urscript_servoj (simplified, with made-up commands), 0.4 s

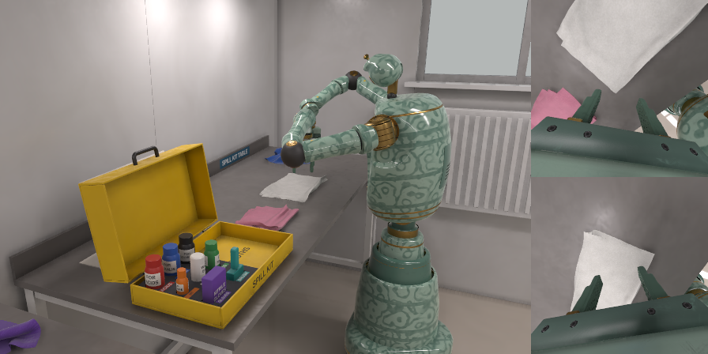R joints 129 26 -126 104 -89 76 -79, 483 -132 132, 1 0 -100, -85 -53 -1, 63. L joints 84 38 -70 123 134 -134 75, 402 140 131, 1 1 -100, -84 -54 -1, 63. Torso joints 288. Base. Camera -252 1864 667, 41 -86 -30, -90 -43 -1
right: servoj([2.2472, 0.4594, -2.1972, 1.8100, -1.5537, 1.3197, -1.3784])
right: rq_move(109)
left: servoj([1.4623, 0.6595, -1.2208, 2.1488, 2.3404, -2.3348, 1.3033])
left: rq_move(109)
set_torso([0.288])
set_base([0.000, 0.000, 0.0000])

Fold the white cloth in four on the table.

right: servoj([2.2399, 0.4418, -2.1940, 1.7633, -1.5409, 1.3407, -1.4667])
right: rq_move(102)
left: servoj([1.4737, 0.6599, -1.2226, 2.1320, 2.3484, -2.3208, 1.3226])
left: rq_move(102)
